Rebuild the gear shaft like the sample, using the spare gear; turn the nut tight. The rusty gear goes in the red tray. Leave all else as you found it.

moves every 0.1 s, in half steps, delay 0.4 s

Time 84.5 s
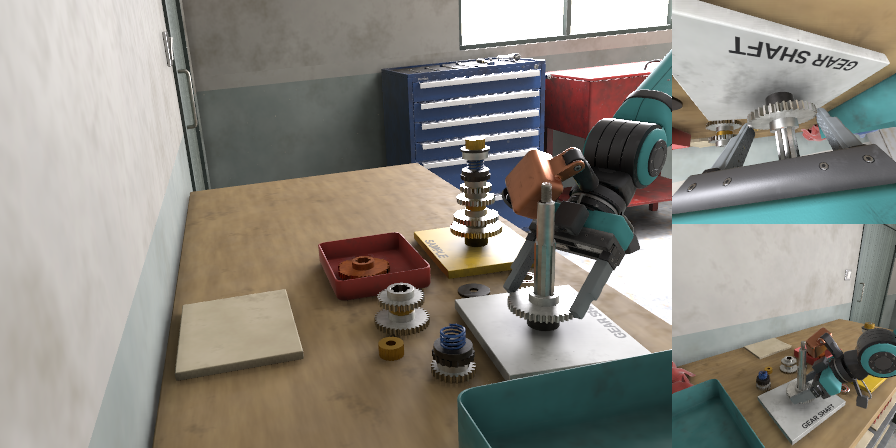C518 R559589420441567455560500420086

R504498504
R512494510
R527488521
R547478541
R558468561
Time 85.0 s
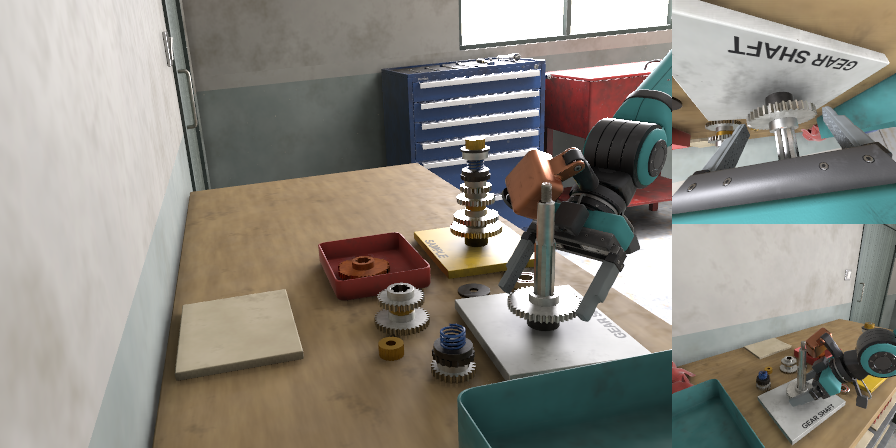C518 R559589420441567455560500420102

R542462579500504500500
R508458590500506500488
R459460591500510500500
R419466587500512500500
R387476570500514500500
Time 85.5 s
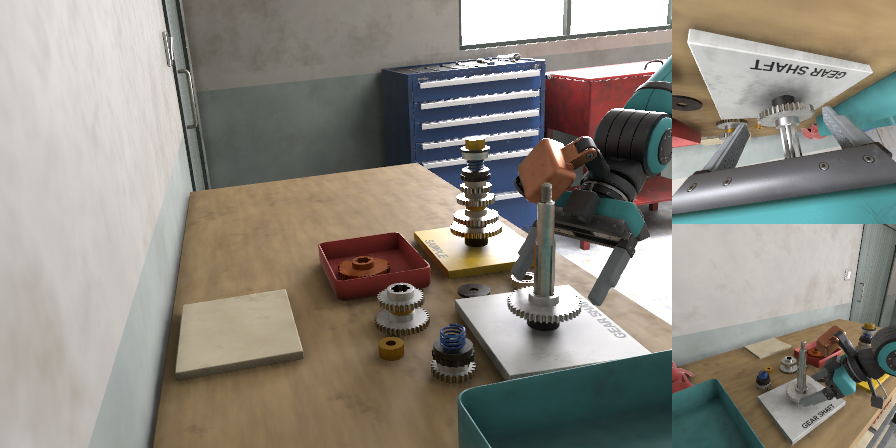C518 R566585428441567455560500420102

R371484548500516500500
R359496524500516502500
R357506500502516502500
R362516479502516502500
R376520466500514502500
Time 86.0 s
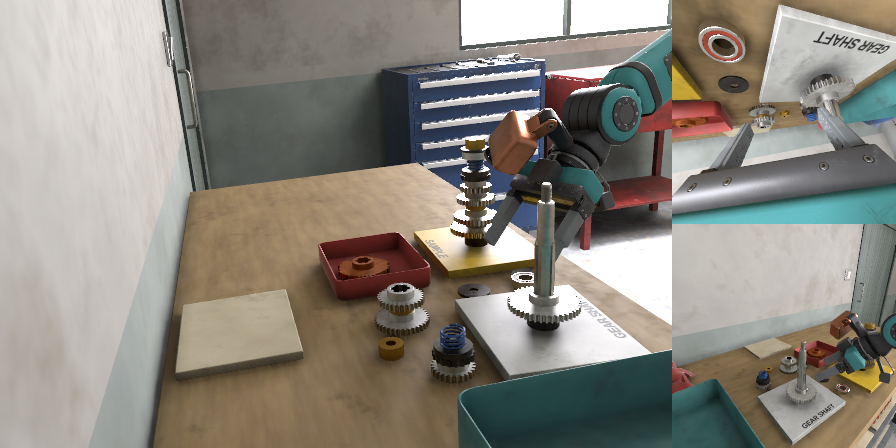C518 R552579444438567460554499416090

R403518464500512502500
R432512472
R462504483
R484500493500502500500
hold
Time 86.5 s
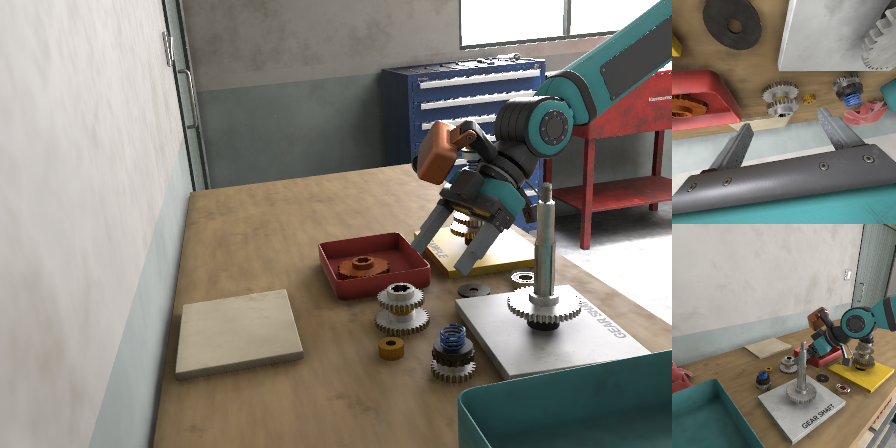C518 R525582441434567466545500411090

hold
hold
R500504500
R498514498
R490536494
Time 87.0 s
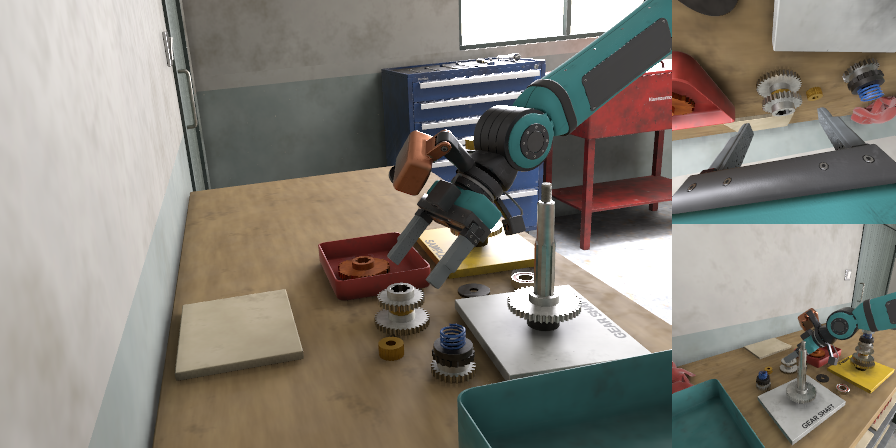C518 R520583438433567468543500410090

R484552491498502500500
R477566489
R477568489
R479556490
R486540493500500502500
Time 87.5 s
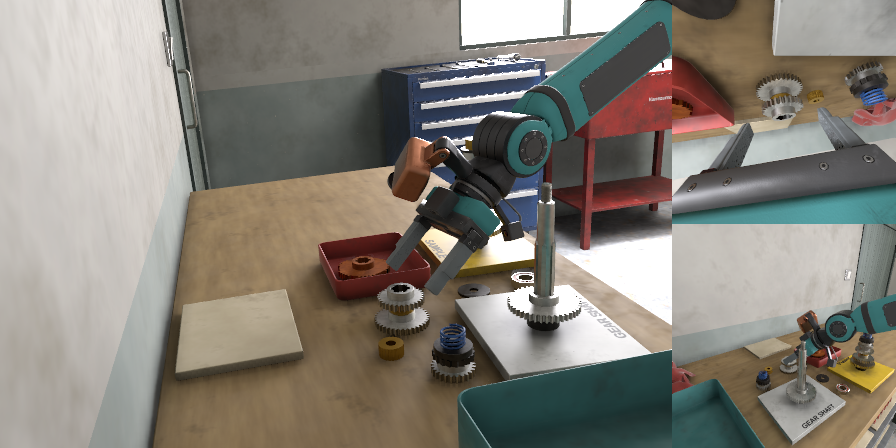C518 R519588437433567468543500410090

hold
hold
hold
R500498502500500500460
R500498502500500500460
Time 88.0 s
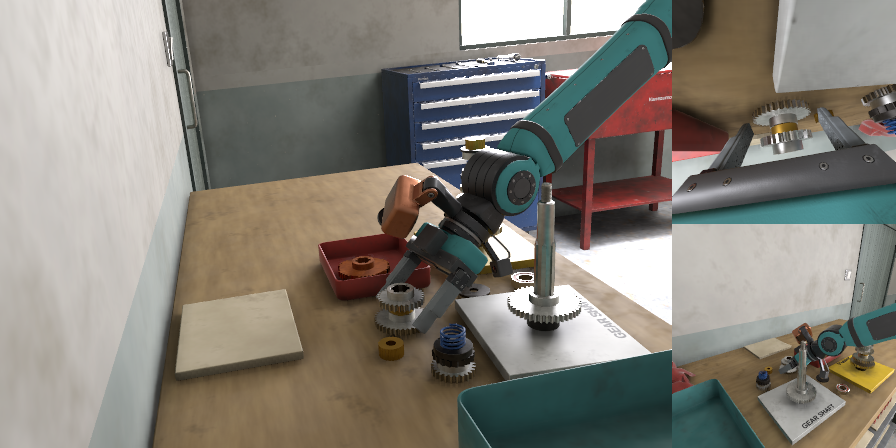C518 R515599435433567468543500410090

R500498502500500500460
R502498500500500500490
R502496500500500500490
R502488500500500500490
R502474500
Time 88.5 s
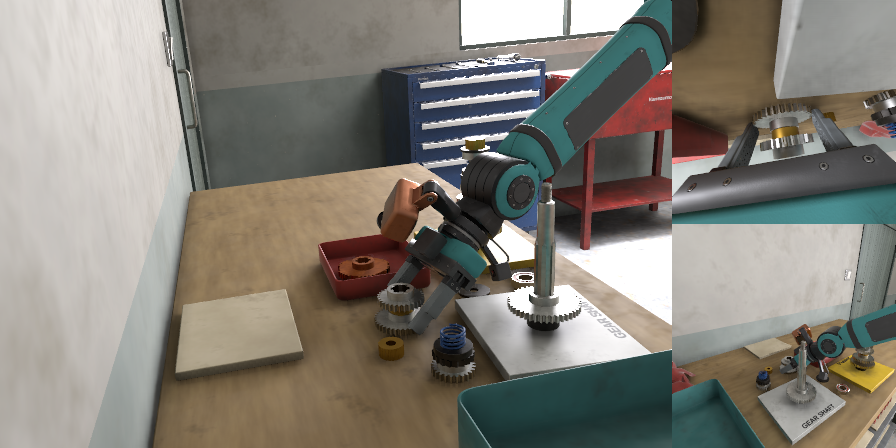C518 R515599435433567468543500410074

R506446499
R510416500500498500500
R518386498500494502500
R526368496499492502500
R531356491498490502500
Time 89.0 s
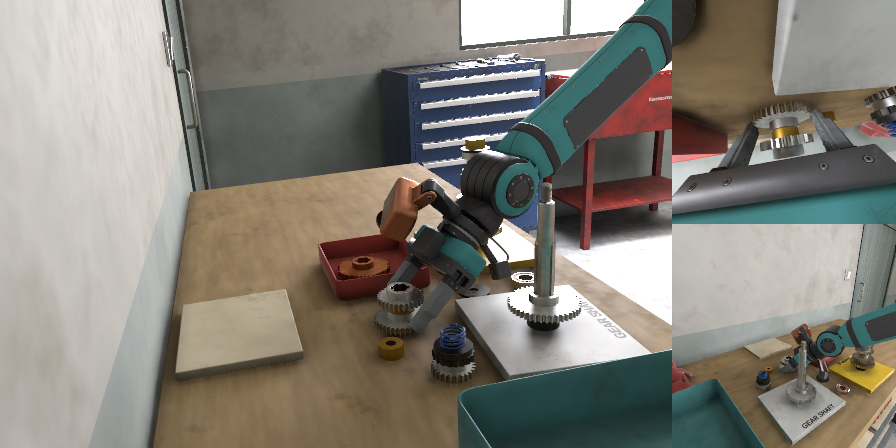C518 R515597435433567468543500410075

R537354490498488500500
R542356487500488500500
R550358485500486500500
R562364480500486502500
R573372477498486502500
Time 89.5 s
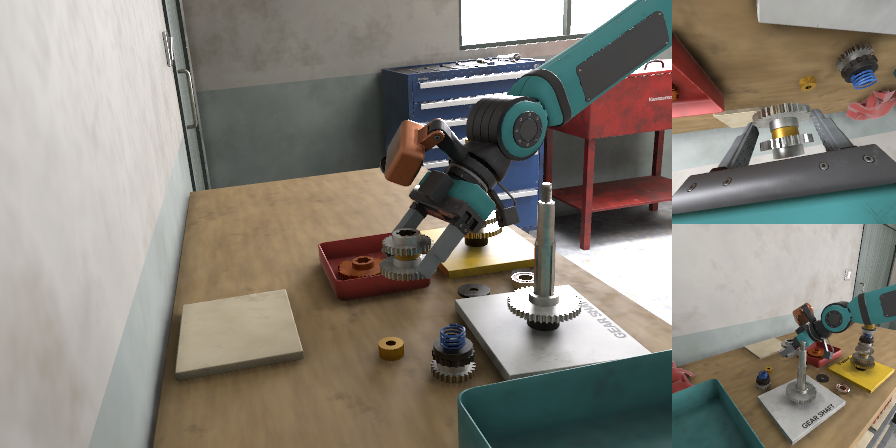C518 R519573434435567465547500412075

R587396473498488502500
R597422469498490500500
R611454464500490500500
R619478460500492500500
R618496460500492500500
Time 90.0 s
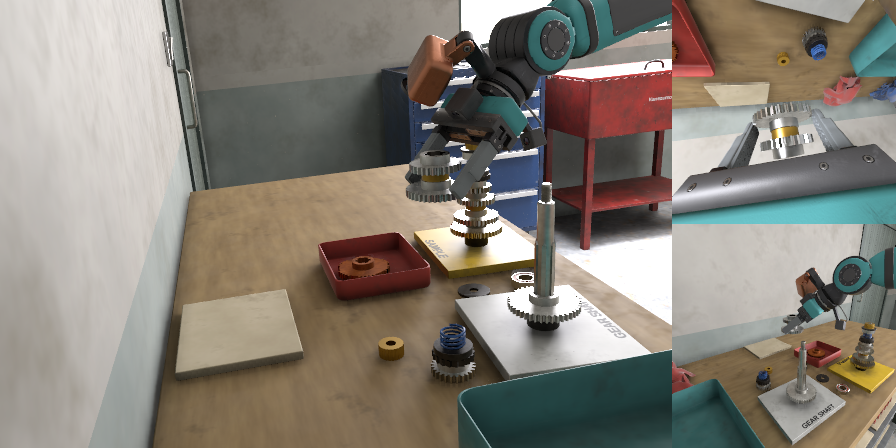C518 R531548430438567459555500416075

R606508466498494500500
R579514476
R549518486498496500500
R526512493
hold
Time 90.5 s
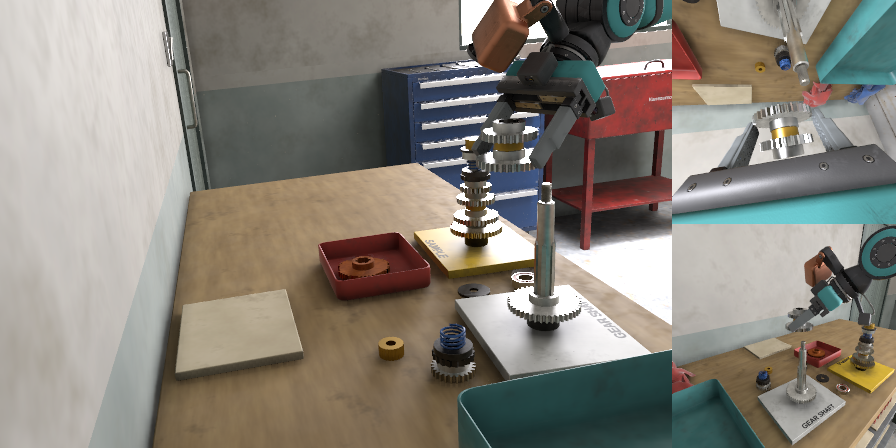C518 R552543422440567456559500420075

R506498500
hold
hold
R502504502
R502516502
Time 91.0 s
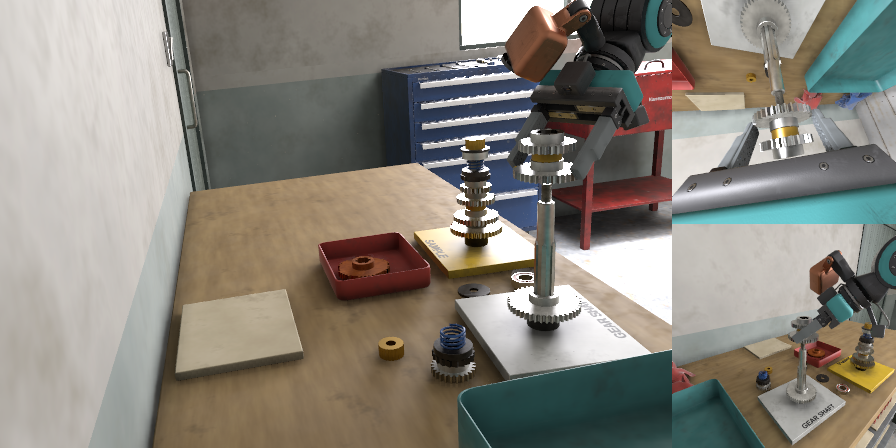C518 R559546420441567455561500421075

R502530502
R504540502
R504544502
R504546502
R504548502
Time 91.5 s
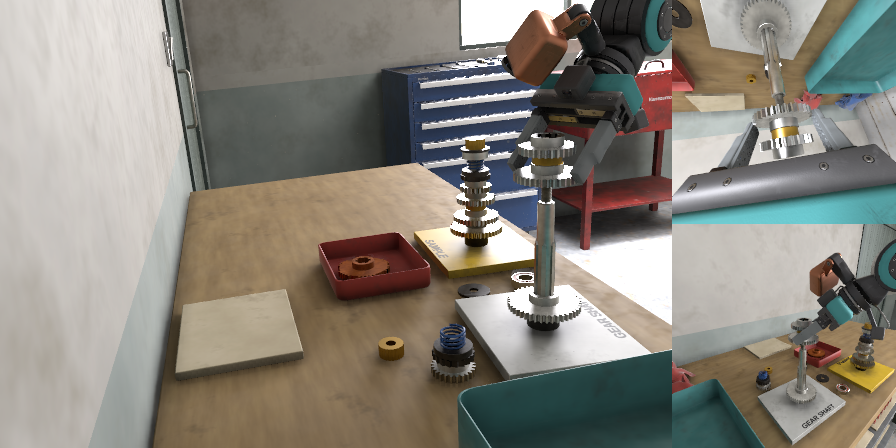C518 R558549420441567455561500421075

R502546502
R502548502
R502546502
R504546502
R504546502
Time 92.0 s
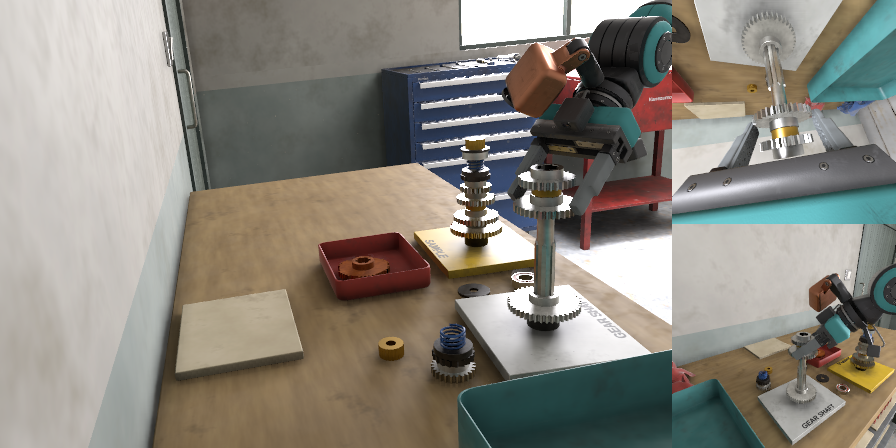C518 R559560420441567455561500421075

R504546502
R502546502
R502546502
R504548502
R504550502
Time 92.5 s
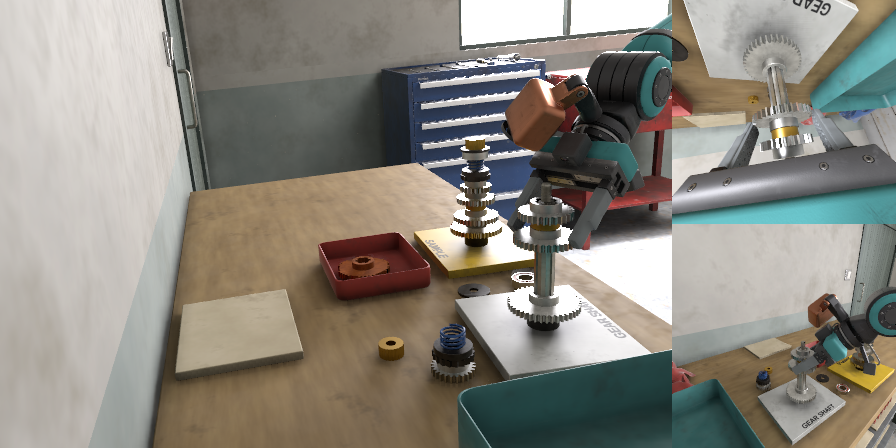C518 R559569420441567455561500421075

R504550502
R502542502
R502528502
R502514502
hold
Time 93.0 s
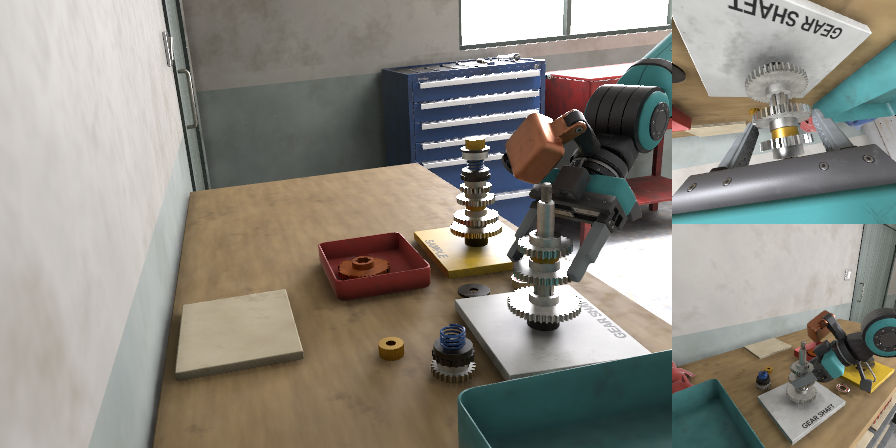C518 R559581420441567455561500421075

hold
hold
R502494502
hold
hold
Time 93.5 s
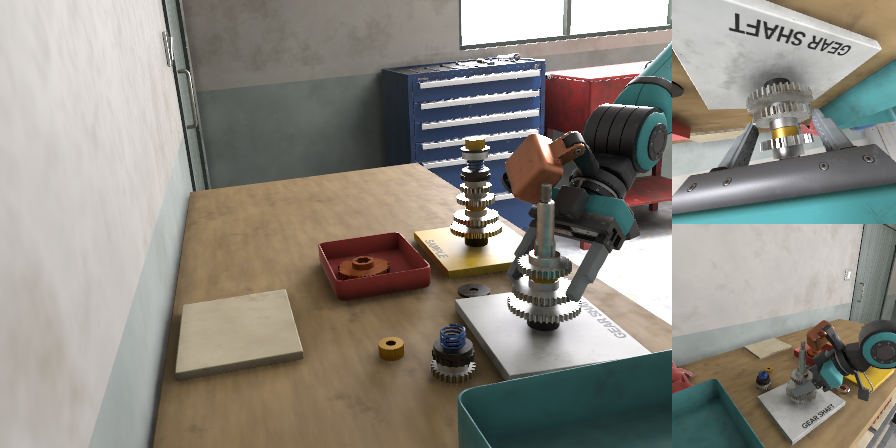C518 R558584420441567455561500421075

hold
R502498502500500500516
hold
hold
R502498500
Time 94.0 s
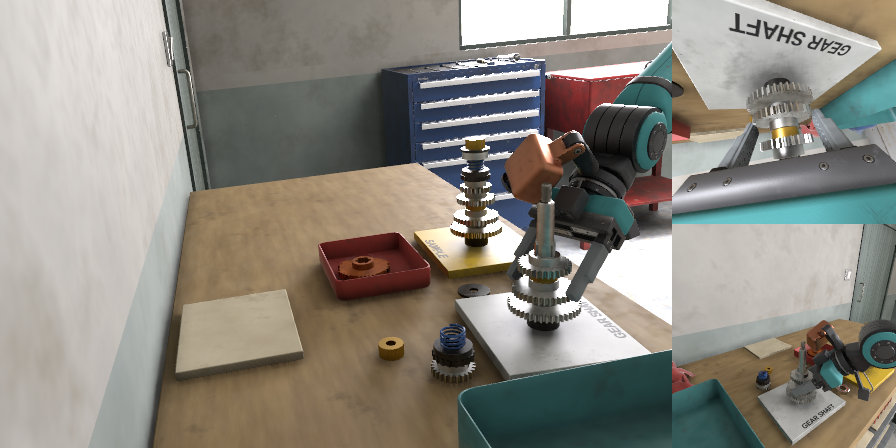C518 R558584420441567455561500421075

R506496504
R518492512
R536486525500502500500
R555472541502502498500
R557458543504502494500
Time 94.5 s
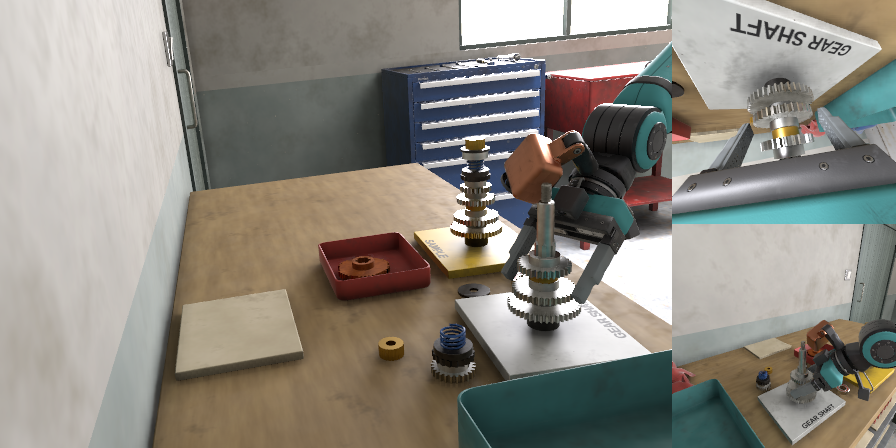C518 R558584420441567455561500421091

R535438531512500486500
R498426506517500478476
R458418479524500470500
R430422460528500464500
R416436447529500461500
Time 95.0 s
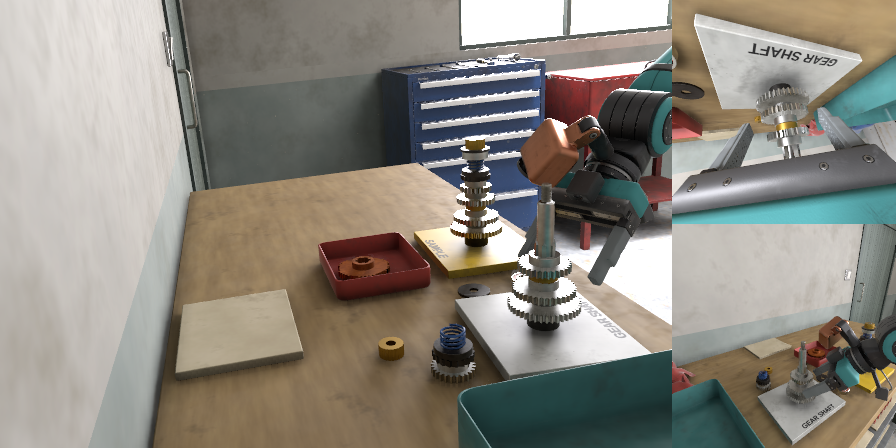C518 R567577427443571457560500420091

R410460444531502458500
R408488443531502459500
R408516444531502459500
R410546445531500460500
R411570446530500461500
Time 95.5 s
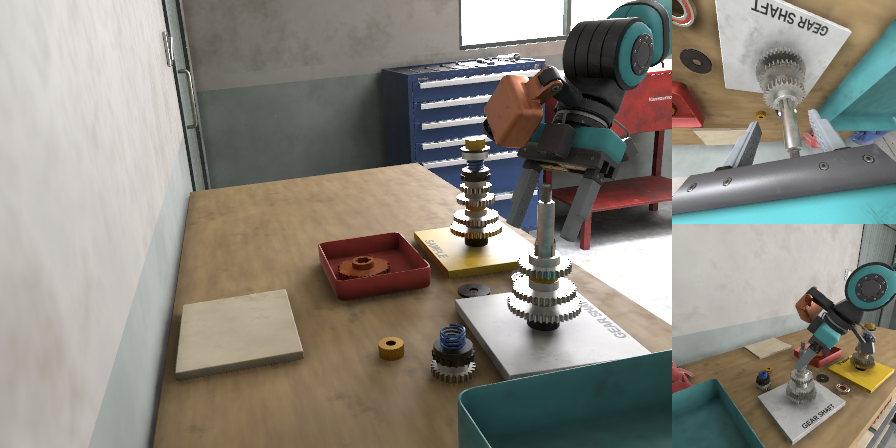C518 R555565420461587471560500420067

R418588450528500463500
R428588456523502466500
R445572467518502473500
R464548479513500482500
R482524491
